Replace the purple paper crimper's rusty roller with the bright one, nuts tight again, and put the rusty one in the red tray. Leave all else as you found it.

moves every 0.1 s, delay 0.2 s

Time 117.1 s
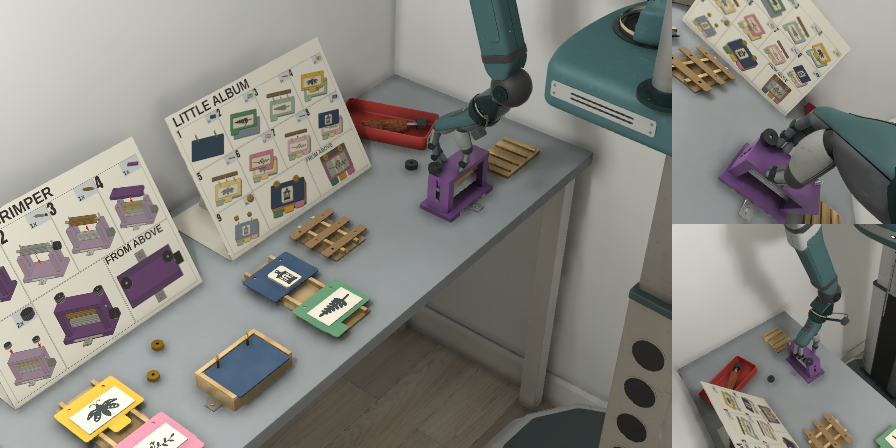C537 R555792687500600500425500566030t515524624i523566625m507570625e563653685

R475500494500494500500i501504500
R480499480500492500500
R481499475500491501500t505502500
R490500475501493501500t510507500
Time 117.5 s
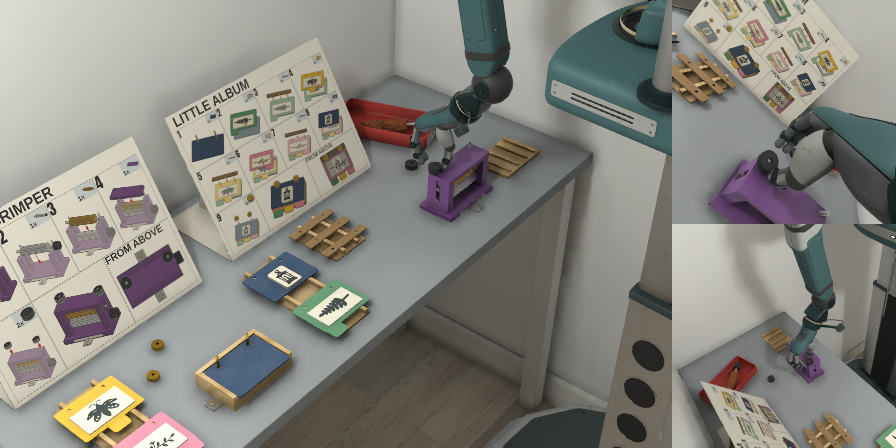C537 R544792685501600499419501559039t507516624i524569625m507570625e560652680

R510501475t508511499
R525500486500501500500t502504500
R525499505500506500500t499500500
R520500519500509500500
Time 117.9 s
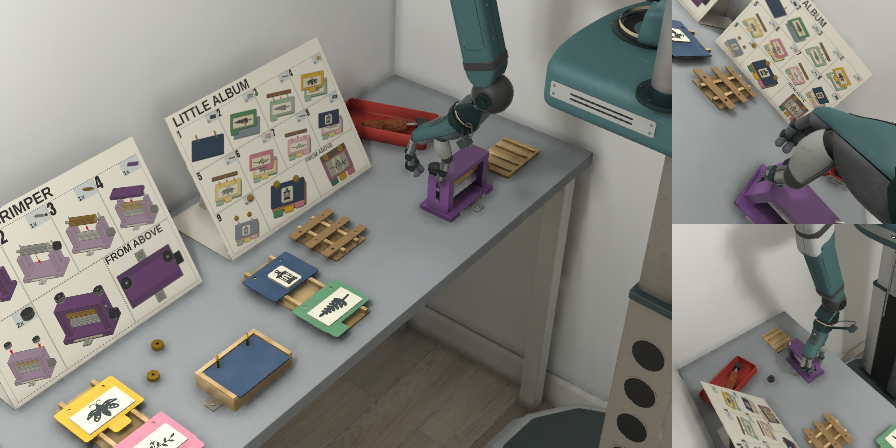C537 R547792678500600500417500555030t517525624i524569625m507571625e557653676

R522502524499510499500m497490498
R514501526499508499500i499498500m497487497
R494501526i497490499m499493498
R479500516500499500500i498491499m500499500
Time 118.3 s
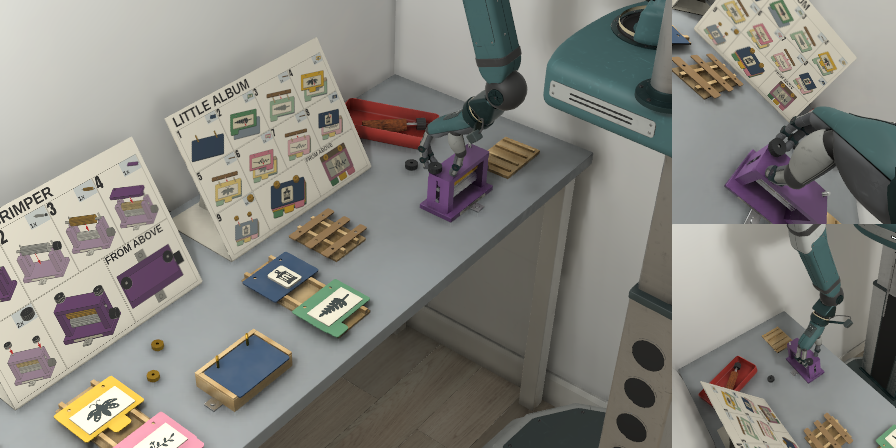C537 R553792686500600500424500565034t515524624i525576626m506570625e562653683

R476500496500495500500i499498500m501502501
R480500481500492500500i500501500
R481499476500491500500
R490499475500493501500t510508500
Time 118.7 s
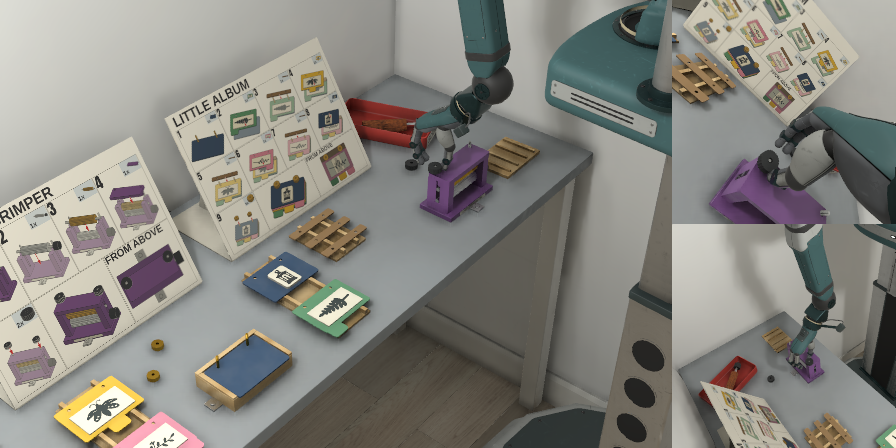C537 R545792686501600500420501560037t507517624i523569625m506569625e560652680

R510500475500496501500t508510499
R525501485500501500500t502504500
R524500506500505500500t499500500
R520500520500508500500
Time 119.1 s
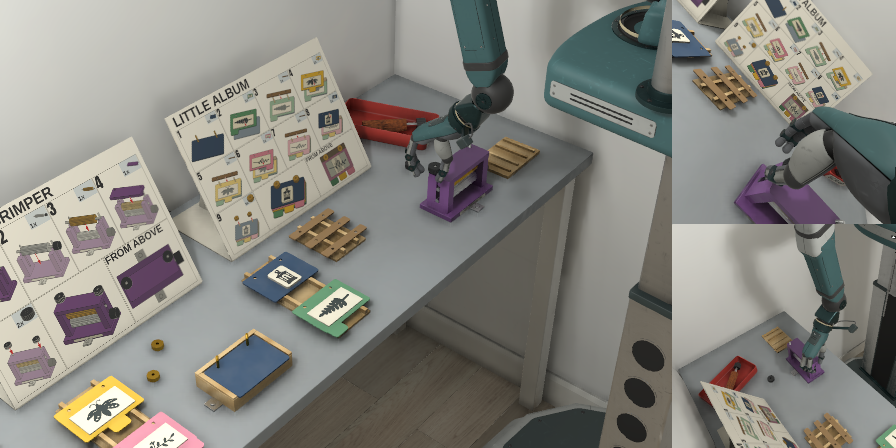C537 R548792678500600500417500556032t517525624i524570625m508575626e557653676

R522501524499510500500m498491498
R514501525499508499500m498487497
R494501526i497490499m499493498
R478501516500499500500i498491499m499499500
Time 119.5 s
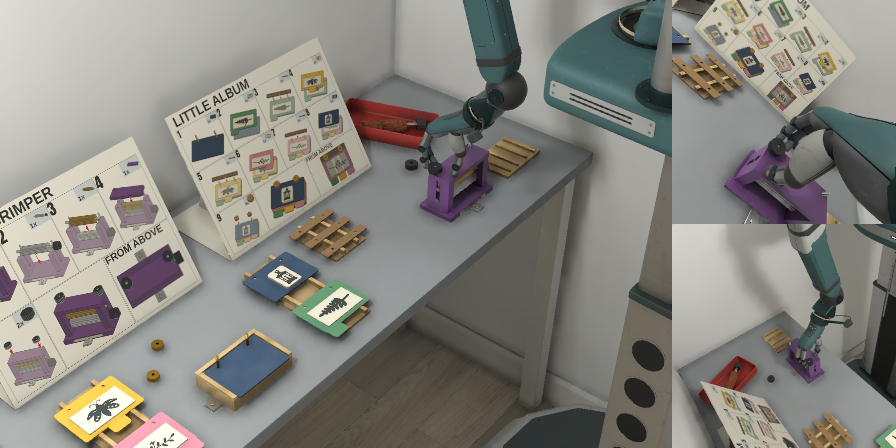C537 R553792687500600500424500565032t516524624i524573625m507568625e562653683

R476500496500495500500i500498500m500502501
R480500481500492500500
R481499476500491500500i501502500
R490499476500493501500t510508500
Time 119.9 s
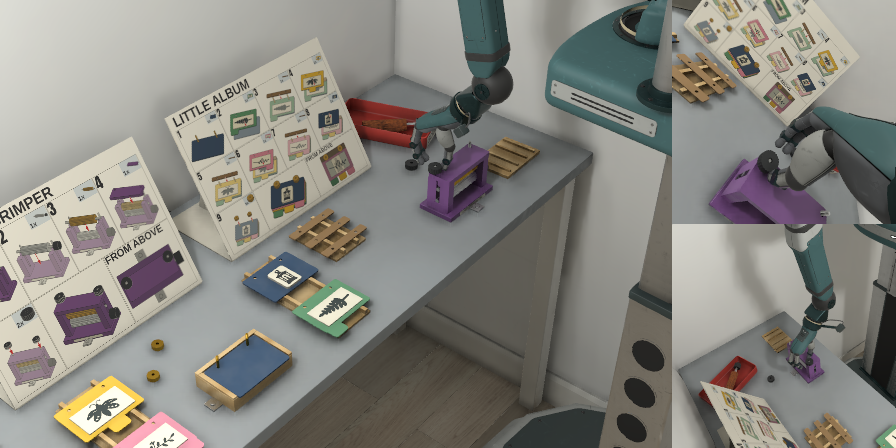C537 R544792685501600500419501559038t508516624i524569625m506569625e560652680

R509500475t508511499i500501500
R525501485500501500500t502504500
R525500505500505500500t499500500
R521500519500508500500
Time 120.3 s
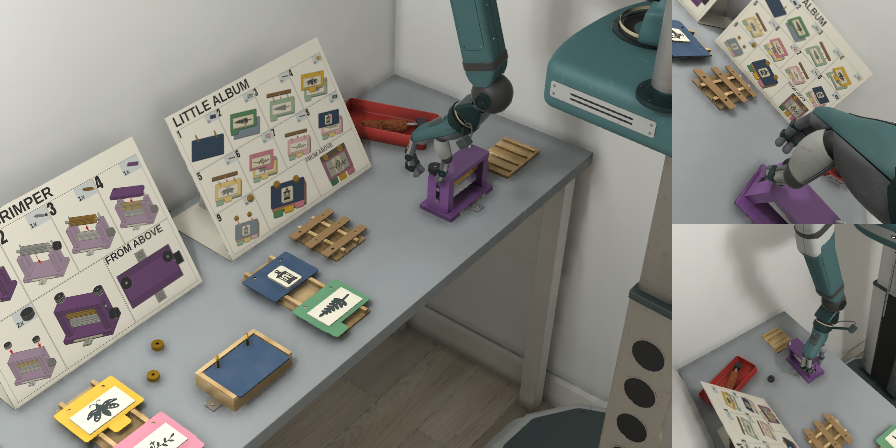C537 R547792678500600500417500556030t517525624i524570625m507571626e557654676

R522501525499510500500m498491498
R517501523499508500500t499499500i499498500m497486497
R504501518i497490499
R490501506500499499500i498490499m500499500
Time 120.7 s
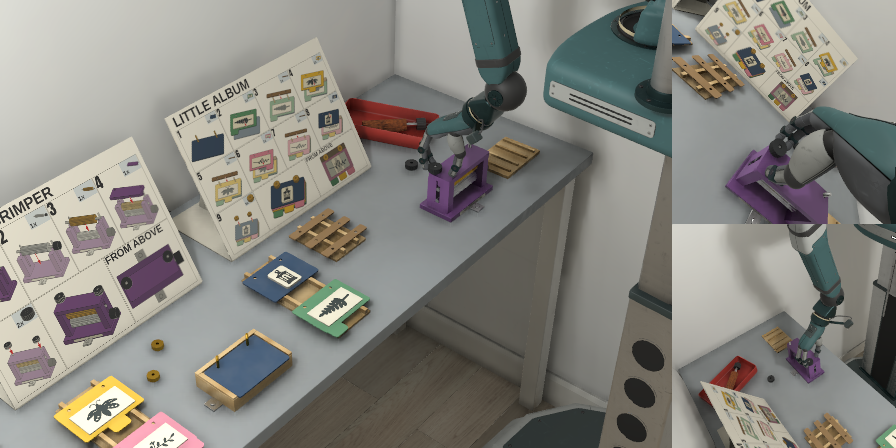C537 R553792686500600500424500565033t516524624i525575626m506568625e562654683

R483500492500495499500m500502500
R487500487500495500500i499500500
R495500492500497500500i500501500
hold
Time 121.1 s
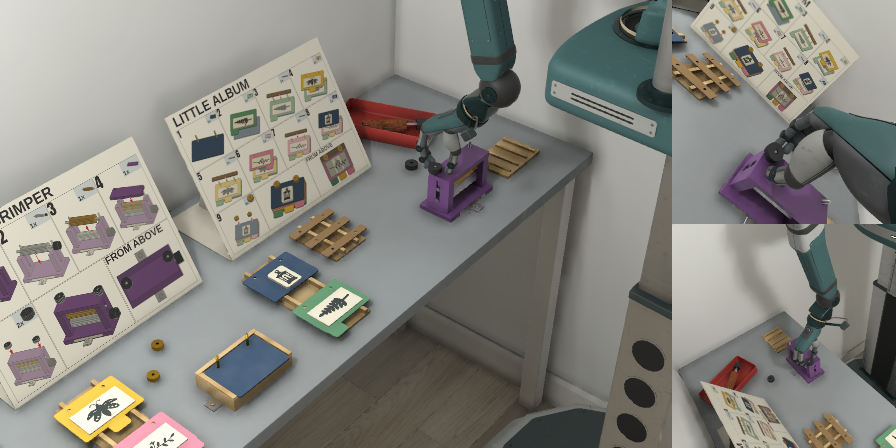C537 R548792684500600500421500561030t515524624i523569625m506569625e560653680

hold
hold
hold
R500492500t500495500i500505500m500505500
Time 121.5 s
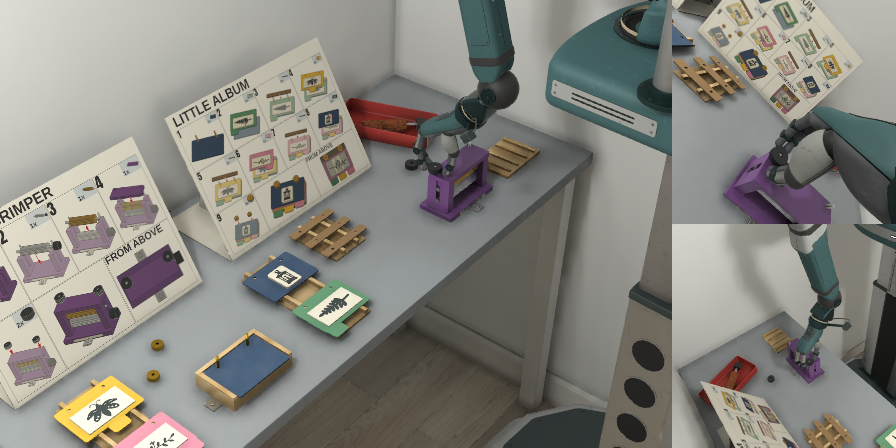C537 R548792684500600500420500560031t515524624i523569625m506569625e560653680

R500484501501500501500
R497479507503501504500
R495479515505503507500t500499500
R492486525508504510500
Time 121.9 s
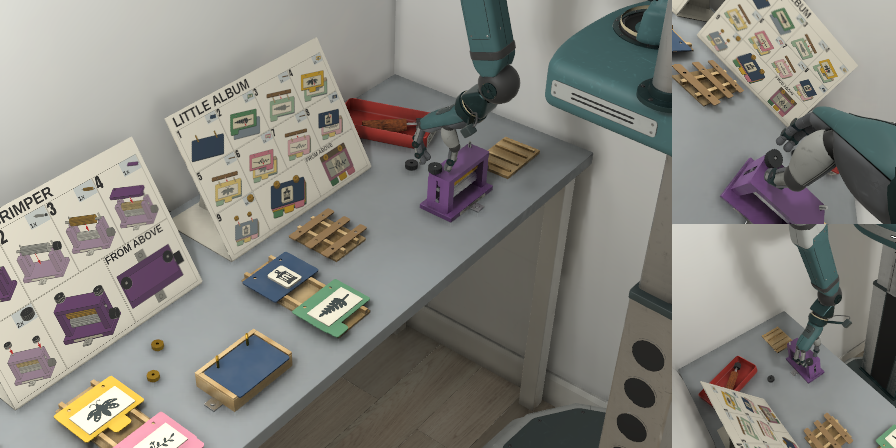C537 R547786686497600503421496561040t515519624i523574625m506574625e560648680

R491496532510505512500
R490508539508506510500
R489517544505507505500
R490526544498506498500
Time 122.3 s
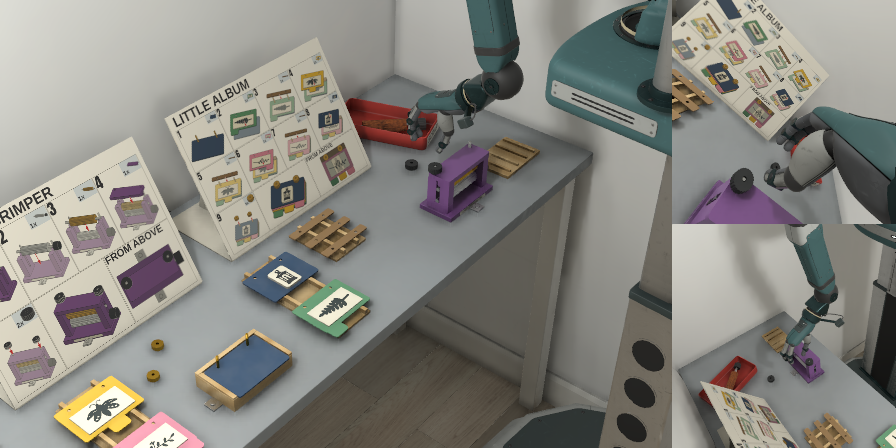C537 R542786700484598515428478566040t515519624i523574625m506574625e564652685

R492532542492506491500
R494534539489505489500
R495532534489505490500
R498527522493503493500
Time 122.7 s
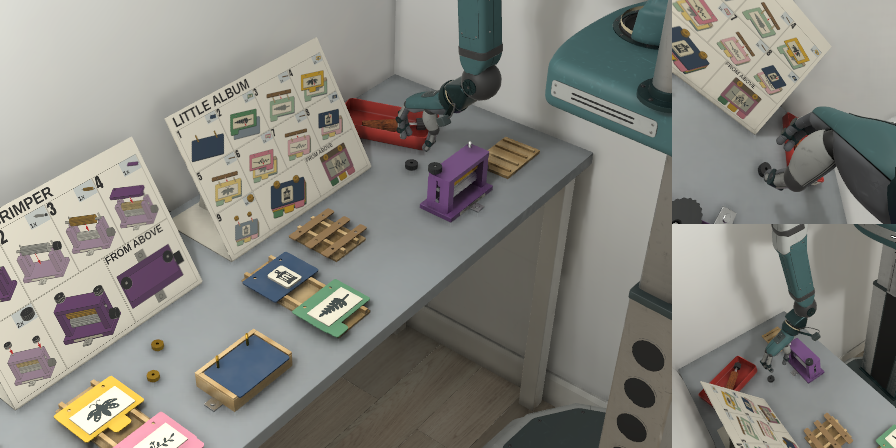C537 R539799717496600504432494573040t515519624i523574625m506574625e568660691

R500519511
R501510503
R501503500500500500500
hold
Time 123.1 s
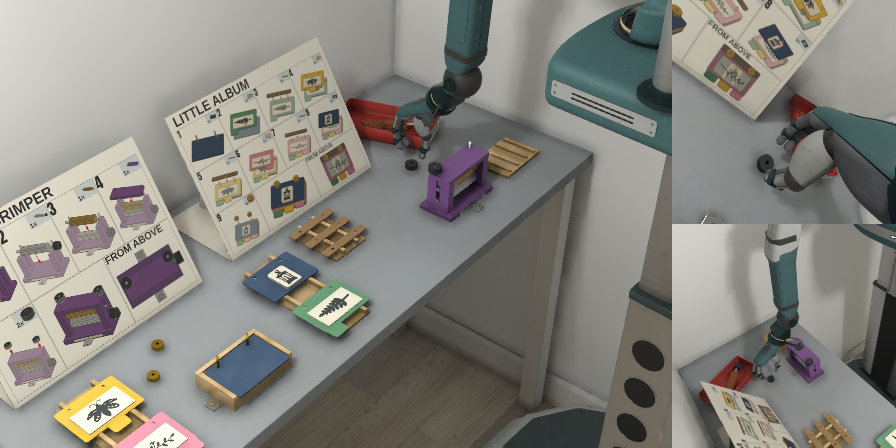C537 R539806721500600500433500574040t515519624i523574625m506574625e570667692

hold
R500505501
R500511501
R500516500
R499516501
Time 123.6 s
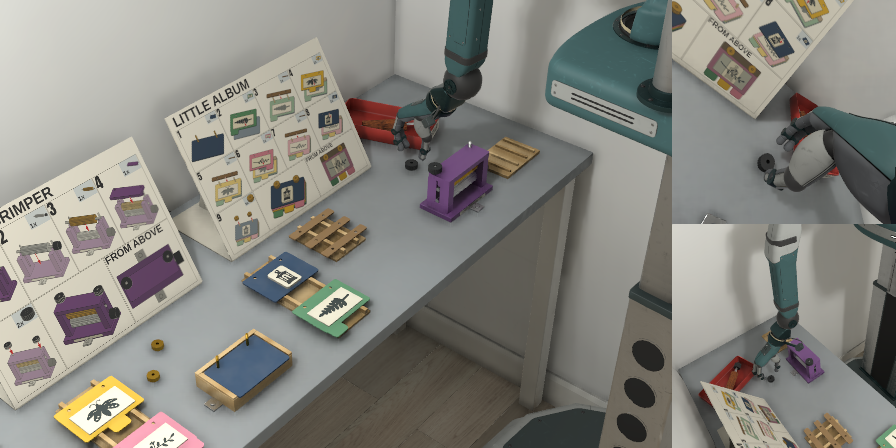C537 R539809721500600500433500574040t515519624i523574625m506574625e570669692

R500515500
R500512500
hold
R500502500
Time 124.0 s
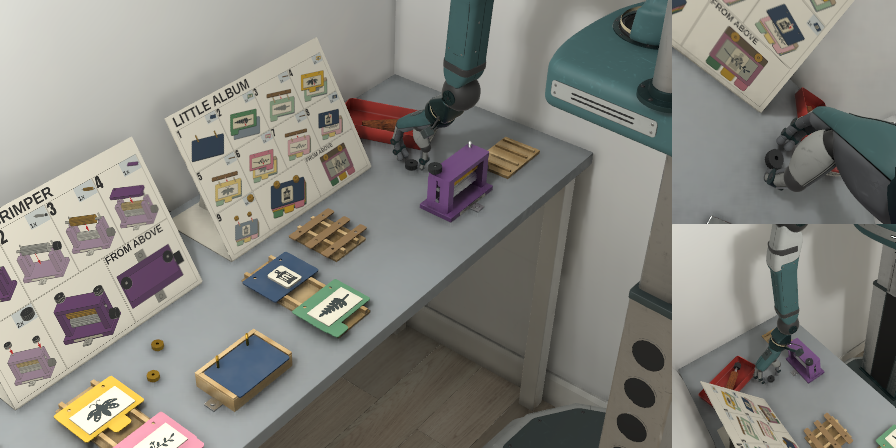C537 R539815721500600500433500574040t515519624i523574625m506574625e570675692

hold
Rt500505500i500495500m500496500
hold
Rt500505500i500495500m500496500
Rt500504500i500495500m500496500
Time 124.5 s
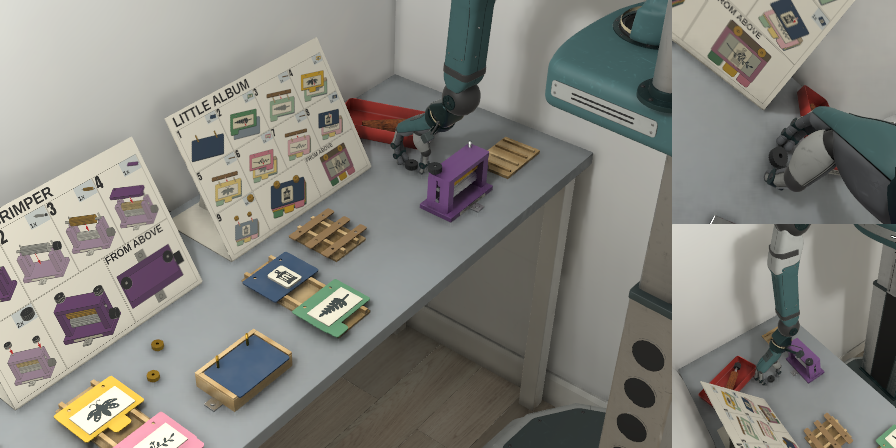C537 R539815721500600500433500574036t515521624i523572625m506572625e570676692

Rt500504500i500495500m500496500
Rt500504500i500495500m500496500
Rt500504500i500495500m500496500
Rt500499500i501500500m500496500
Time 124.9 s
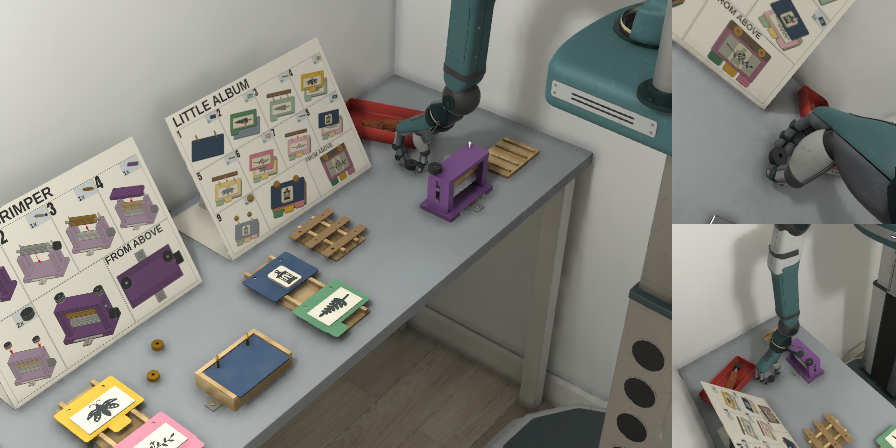C537 R539815721500600500433500574026t515526624i524566625m506567625e570676692

Ri500501500m500496501
Rt501505499i500497499m501500500
Rt501512498i499494499m500498499
Rm500498498
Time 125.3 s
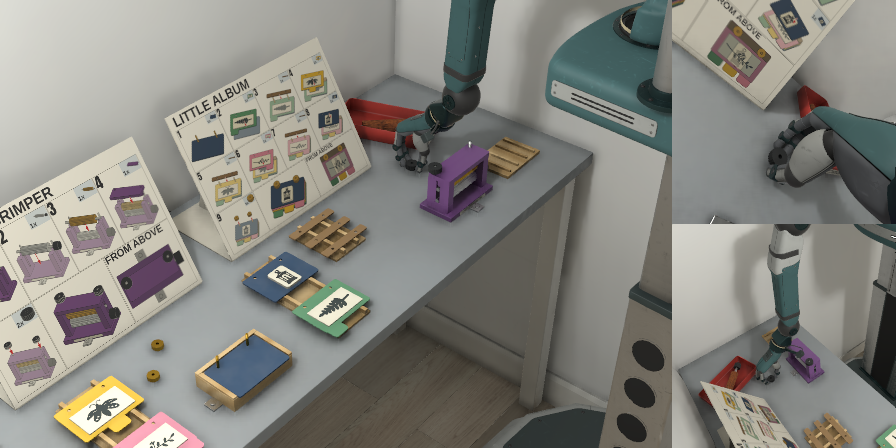C537 R539815721500600500433500574024t515526624i524565625m506564626e570676692

Rt501511497i499494498m500496498
Rt501511497i499493498m500495498
hold
hold
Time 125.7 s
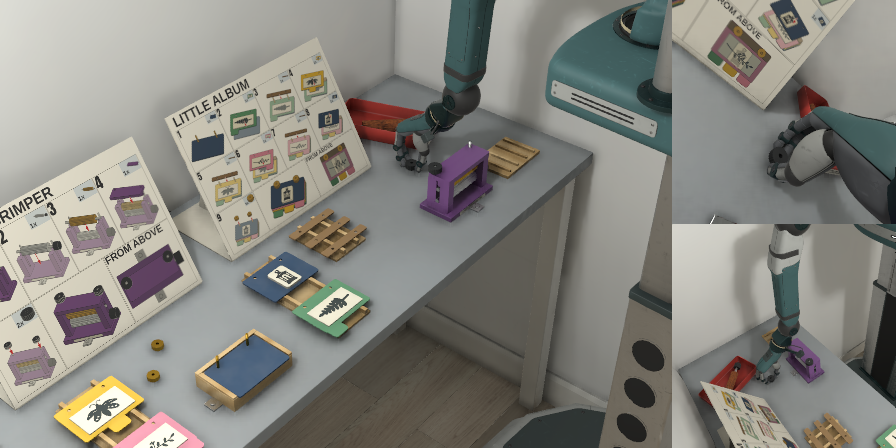C537 R539815721500600500433500574021t515528624i524564625m507565625e570676692

R500493500t502512497
R501485500
R506476498502501502500
R512470495505501505500t502513497i498492498
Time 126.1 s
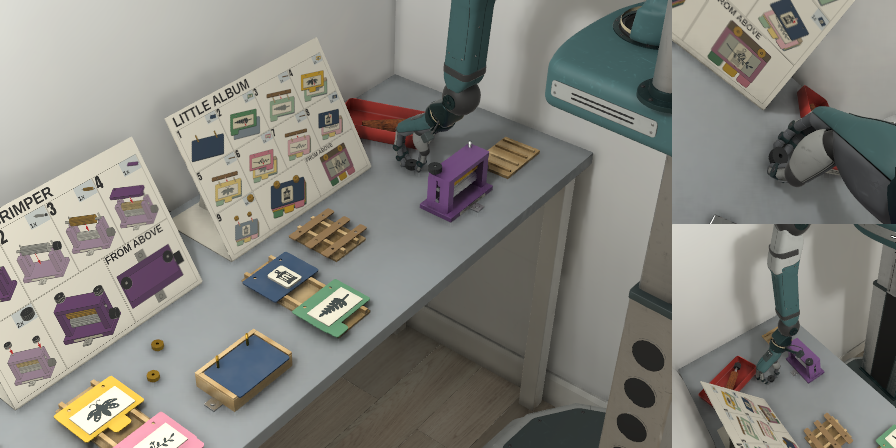C537 R539812721500600500433500574021t515528624i524564625m506565625e570673692

R520467490509502508500m499494498
R527467487511503509500t502515496i498491498
R531467485510503508500i499491497
R533469484507504506500
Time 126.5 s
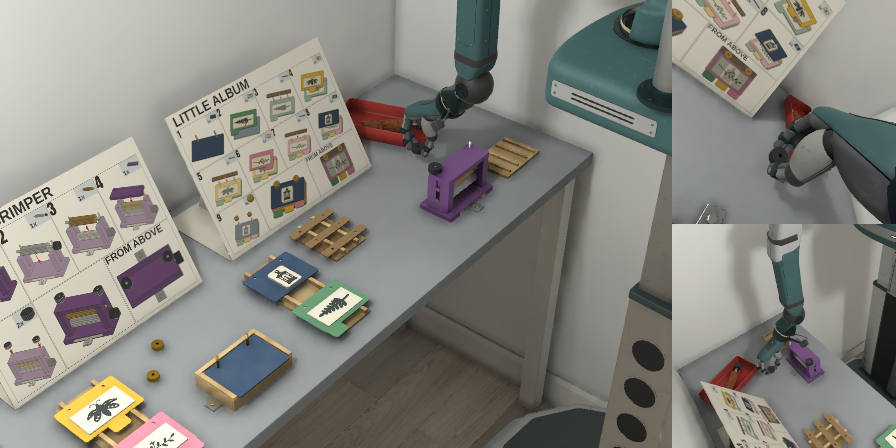C537 R546799718490599511436485575021t515529624i524564626m506564625e572663694

R533473484500504500500
R531477485493504495500
R528482486489504491500
R525488487487503490500
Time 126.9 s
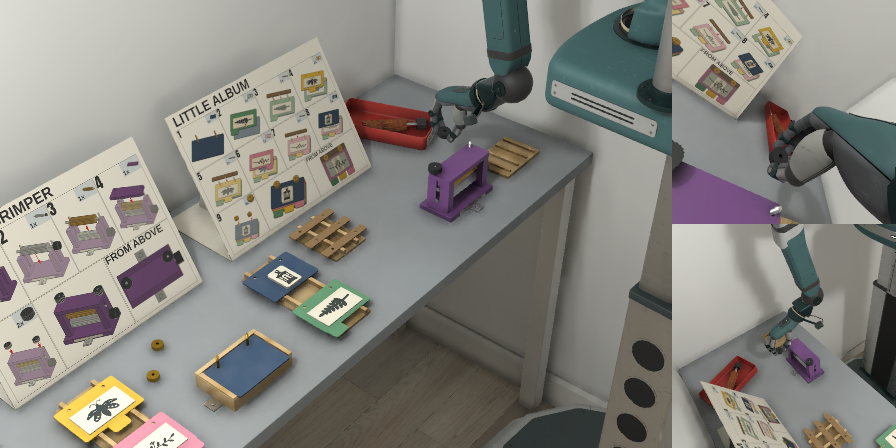C537 R560787711490599514441483579020t514529624i524563625m506564625e576653696

R517498491490502493500
R509506496495501496500
R503507499
R501503500
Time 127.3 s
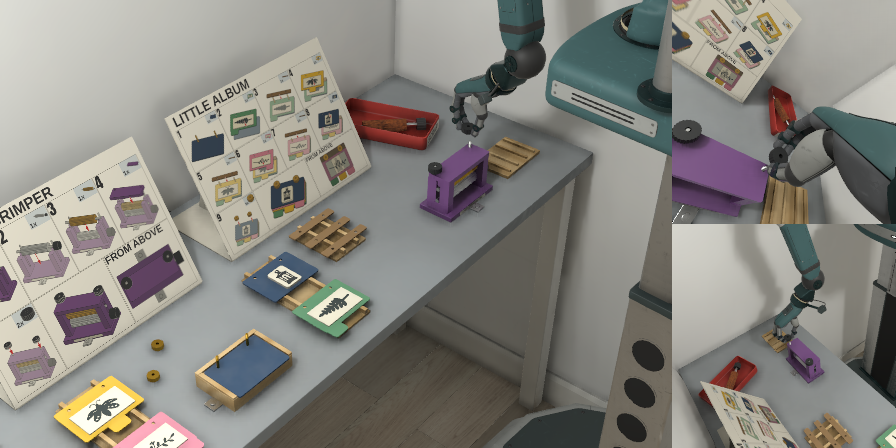C537 R567785707499600501442499582020t514529624i524563625m506564625e579646697

hold
hold
R500504500
R500507500
